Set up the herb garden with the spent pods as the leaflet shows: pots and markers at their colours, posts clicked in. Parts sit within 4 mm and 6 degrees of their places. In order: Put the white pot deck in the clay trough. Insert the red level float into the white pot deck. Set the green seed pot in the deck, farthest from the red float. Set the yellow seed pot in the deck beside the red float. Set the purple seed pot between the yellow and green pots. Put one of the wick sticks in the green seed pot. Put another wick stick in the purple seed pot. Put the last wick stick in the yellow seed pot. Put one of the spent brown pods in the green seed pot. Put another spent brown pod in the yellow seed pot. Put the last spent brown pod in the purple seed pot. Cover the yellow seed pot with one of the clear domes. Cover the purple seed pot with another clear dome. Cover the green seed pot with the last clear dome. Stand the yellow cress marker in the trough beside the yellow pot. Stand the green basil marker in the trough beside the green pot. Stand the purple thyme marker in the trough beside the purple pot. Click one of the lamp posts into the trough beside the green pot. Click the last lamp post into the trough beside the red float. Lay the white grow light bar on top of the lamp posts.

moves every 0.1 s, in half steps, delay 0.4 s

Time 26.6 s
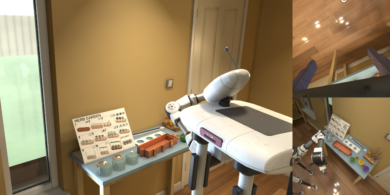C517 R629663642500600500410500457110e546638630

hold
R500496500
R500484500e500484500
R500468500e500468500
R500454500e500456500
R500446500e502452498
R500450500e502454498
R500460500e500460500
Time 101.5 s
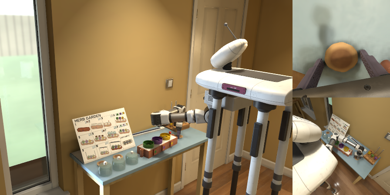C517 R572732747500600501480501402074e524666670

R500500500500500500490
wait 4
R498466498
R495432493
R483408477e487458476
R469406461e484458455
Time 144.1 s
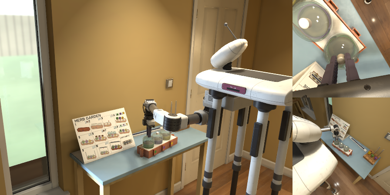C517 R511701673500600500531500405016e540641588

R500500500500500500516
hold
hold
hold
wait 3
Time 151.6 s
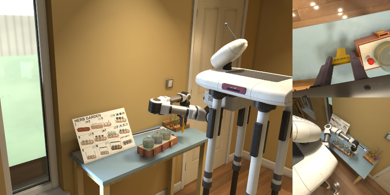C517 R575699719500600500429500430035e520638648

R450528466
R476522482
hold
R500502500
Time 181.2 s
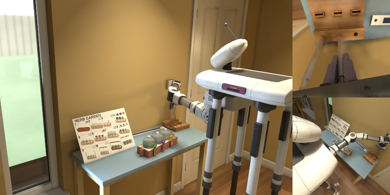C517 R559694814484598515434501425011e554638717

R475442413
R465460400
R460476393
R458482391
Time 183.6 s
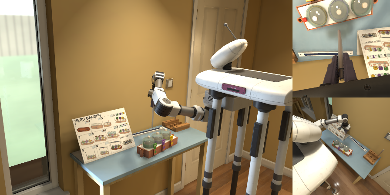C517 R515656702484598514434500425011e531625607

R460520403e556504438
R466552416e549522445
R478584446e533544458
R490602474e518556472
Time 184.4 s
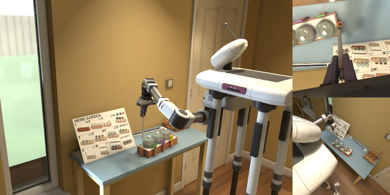C517 R499663663484598514434500425011e550634579

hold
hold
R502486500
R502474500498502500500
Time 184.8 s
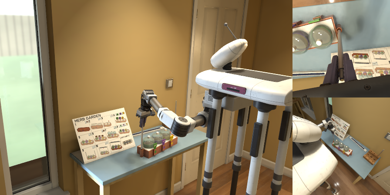C517 R498678662484598514434500425011e551642577

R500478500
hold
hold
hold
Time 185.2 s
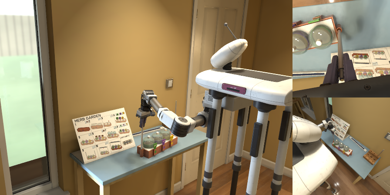C517 R499678662484598514434500425011e551642577

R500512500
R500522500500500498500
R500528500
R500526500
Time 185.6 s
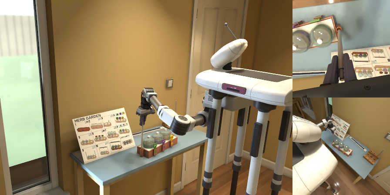C517 R499675662484598513433499426011e551640578

R500528500
R500528500
R500526500
R500524500
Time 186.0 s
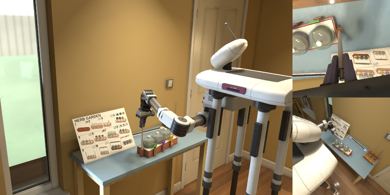C517 R499679662485598513433500426011e551642577

R500524500
R500522500
hold
hold
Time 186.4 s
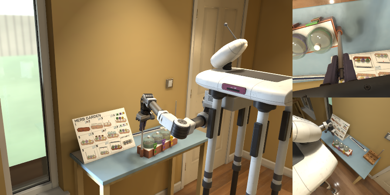C517 R499685662485598513433500426011e551645577

R500508500
R500498500
R500496500
hold
hold
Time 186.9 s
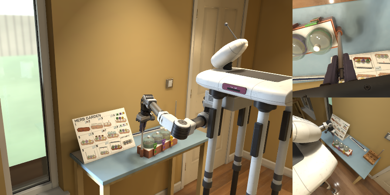C517 R499686661485598513433500426011e551646577

R500496500500500500521
hold
hold
hold
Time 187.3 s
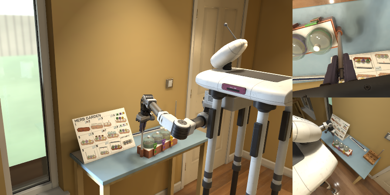C517 R498686662485598513433500426011e551646577

hold
hold
hold
hold
R500470500
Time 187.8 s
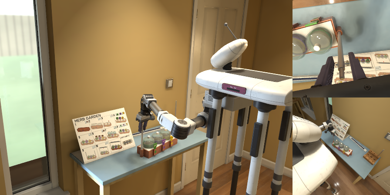C517 R498685661485598513433500426032e551645577

R500438500
R500416502
R505414509500500500504
R517422537
R530438567500500500505
R541458589
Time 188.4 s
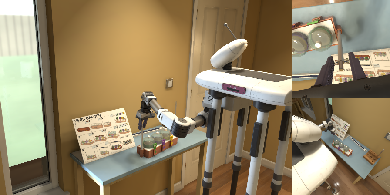C517 R498681662485598513433500426032e551642577

R546474596
R546484598
R546488600
R547494602
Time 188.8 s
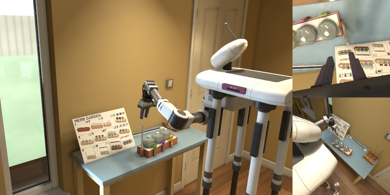C517 R501664667485598513433500426032e547632582

R547496602
R548498600
R548500600502500500500
R548502600
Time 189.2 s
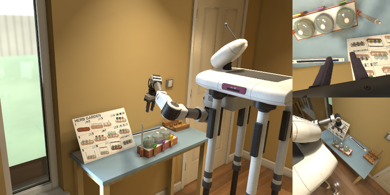C517 R512659689485598513433499426037e538625596

R545502602
R547502602
R548504600e480496604
R548506600e480516608
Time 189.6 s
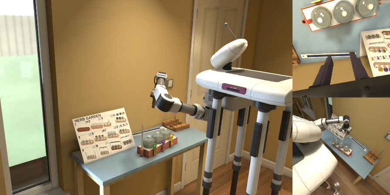C517 R521658707485598513433499426037e530619614

R546506600
R546506600
R548506600
R548508600
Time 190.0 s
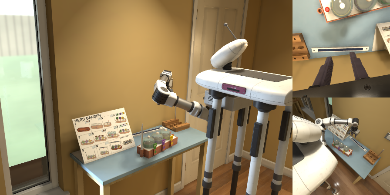C517 R531659728485598513433500426037e526615635

R547510602
R545510602
R546512600
R546512600
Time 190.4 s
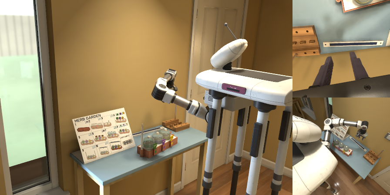C517 R541660749485598513433500426037e526616658

R546514600
R543516602
R541520601
R542524599
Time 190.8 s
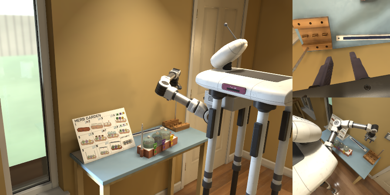C517 R551662770485598513433500426037e532616680

R540528599
R538536597
R533544592502500502500
R522550572
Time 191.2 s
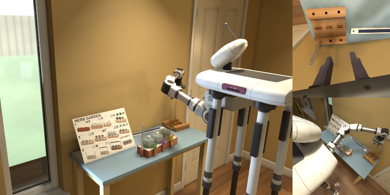C517 R561665791485598514433500425037e544619701

R509548548
R499532522
hold
R498500500502500500500
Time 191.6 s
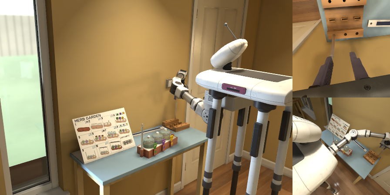C517 R570671812485598514433500426037e561625719

hold
hold
R495520503
R493540505
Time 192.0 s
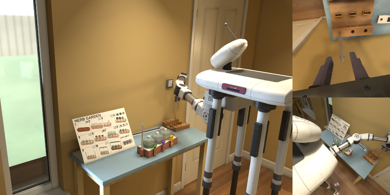C517 R572679821484598515433500426037e567630724

R491552507
R491552507
R493548507
R495540505500500500481
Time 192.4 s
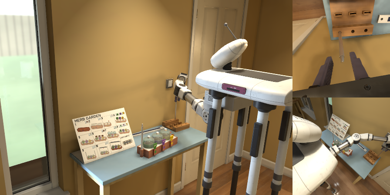C517 R572680821484598515433501426037e566630723

R495528503
R496516501
R498508502
hold
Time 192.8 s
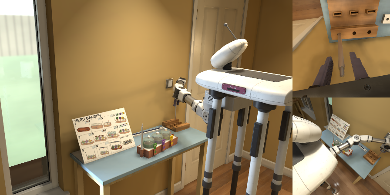C517 R570689822484598515433501425037e566636724

hold
R502498500500500500482
hold
R500500500
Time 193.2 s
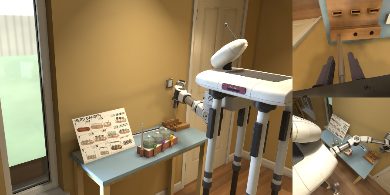C517 R569694823484598515433501425021e566638725

hold
hold
hold
R500474500
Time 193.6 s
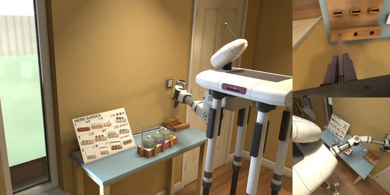C517 R569694823484598515433501425011e567638725

R500450500
R500434498
R501436492
R495440465500496500500
R490446434500492500500
R486458407500490500500
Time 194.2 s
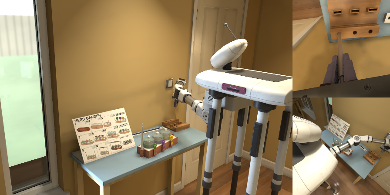C517 R569691823484598515433501425011e567636725

R488472393498490498500
R486484389498488498500
R486488389498488498500
R487494387498488500500
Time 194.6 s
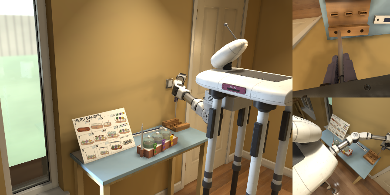C517 R569679818483597515435501424011e560628719

R487494387498488500500
R485498386498488500500
R485500386498488498500
R486502389498488498500
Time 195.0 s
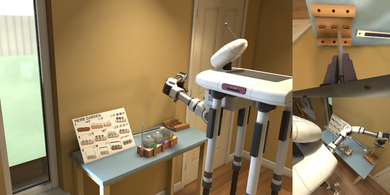C517 R566673793483598514442501419011e543621701

R486502389498488500500e468494406
R487502387498488500500
R487506387500488500500
R486510389500488500500
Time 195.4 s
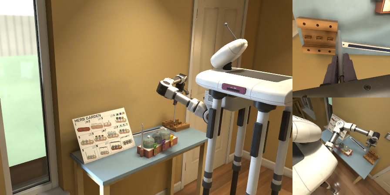C517 R563673773482598512448501415011e533617682

R488514393498488500500
R489522411498490498500
R491528436498492498500
R497520467
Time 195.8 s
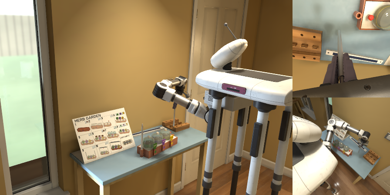C517 R560673749481598510455500411011e526615662

R500508488
hold
hold
R498510500
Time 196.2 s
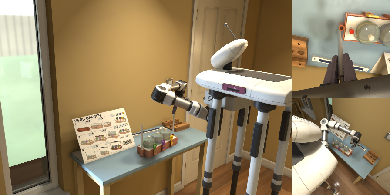C517 R557678728481598508462500407011e524617644

R498522500
R500528500
R502528500
R500528500
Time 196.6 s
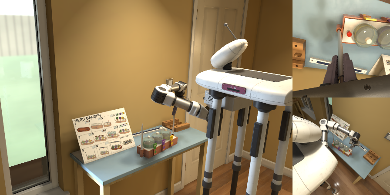C517 R557679726481598508463500407011e524617643

R500528500
R500526500
R500524500
R500522500
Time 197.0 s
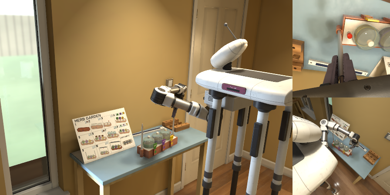C517 R557684726481598508463500407011e524619643

R500520500
R500522500500500500500
hold
hold
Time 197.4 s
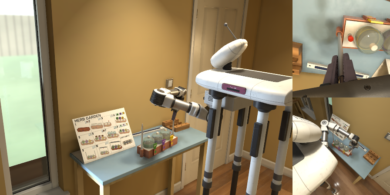C517 R557689726481598508463500407011e523622644

R500508500
R500498500
R500496500
hold
hold
